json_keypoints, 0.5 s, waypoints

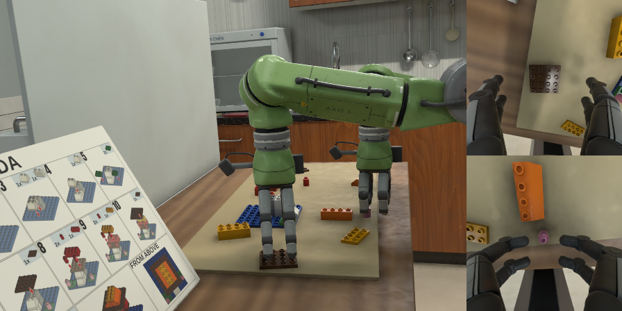R 316 -11 23, 0 0 -100, 0 -100 0, 42, tips 18 -29 131, 18 29 131, -18 30 131, -18 -30 131. L 458 236 59, 0 0 -100, 29 -96 0, 126, tips 19 74 146, 18 -74 147, -18 -74 147, -18 74 147. Base. Camera 234 1015 366, 35 -92 -20, -94 -34 -8
{"right": {"points": [316.1, -11.0, 143.0, 315.9, 19.6, 22.9, 315.9, -42.4, 23.1], "thumb": [18.4, -28.6, 130.9], "index": [18.4, 29.4, 130.9], "middle": [-18.4, 29.6, 131.2], "ring": [-18.4, -30.0, 131.3]}, "left": {"points": [457.9, 235.5, 178.6, 478.8, 165.7, 58.5, 436.8, 305.6, 58.7], "thumb": [18.5, 74.4, 146.4], "index": [18.4, -73.9, 146.8], "middle": [-18.4, -73.7, 146.6], "ring": [-18.4, 74.0, 146.7]}, "base": [0.0, 0.0, 0.000]}

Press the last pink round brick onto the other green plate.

{"right": {"points": [315.7, -11.6, 135.3, 315.7, 14.2, 15.3, 315.7, -37.8, 15.4], "thumb": [18.4, -26.8, 130.5], "index": [18.4, 25.3, 130.5], "middle": [-18.4, 24.3, 129.8], "ring": [-18.4, -24.5, 129.9]}, "left": {"thumb": [18.5, 74.3, 146.5], "index": [18.4, -73.5, 147.0], "middle": [-18.4, -73.6, 146.8], "ring": [-18.4, 74.4, 147.1]}, "base": [-0.1, 0.0, 0.000]}
